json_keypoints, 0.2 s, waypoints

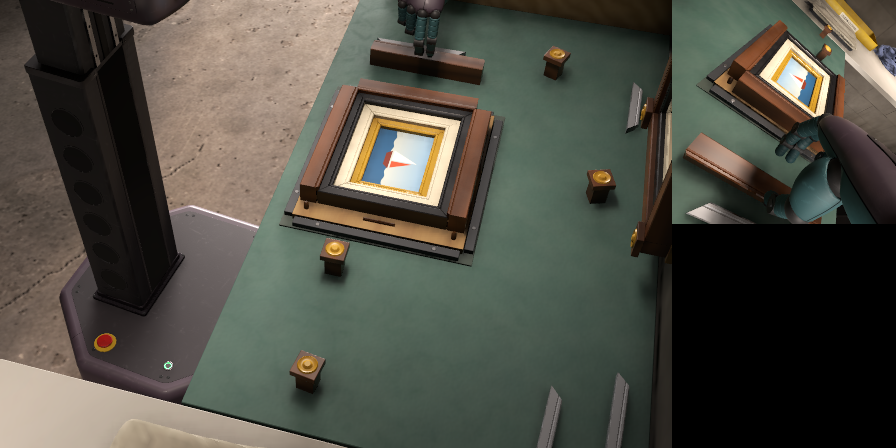R 460 250 74, 0 2 -100, 10 -99 -2, 40, tips 15 19 124, 24 74 125, 6 75 125, -10 41 66, -21 40 59. Base. Camera 787 -996 1043, -25 61 -75, 93 38 0
{"arm": {"points": [460.3, 247.9, 193.8, 457.0, 279.8, 74.3, 463.0, 219.7, 73.3], "thumb": [14.7, 19.1, 124.4], "index": [23.7, 74.4, 125.2], "middle": [6.1, 74.6, 125.1], "ring": [-9.9, 40.7, 65.7], "little": [-21.2, 39.6, 59.1]}, "base": [0.0, 0.0, 0.000]}

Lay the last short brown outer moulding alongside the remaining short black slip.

{"arm": {"points": [459.4, 255.8, 179.1, 456.0, 288.3, 59.7, 461.9, 228.2, 58.5], "thumb": [14.9, 19.8, 124.4], "index": [23.7, 74.5, 125.2], "middle": [6.1, 74.8, 125.0], "ring": [-9.9, 40.2, 65.8], "little": [-21.1, 39.1, 59.6]}, "base": [0.1, 0.1, 0.000]}
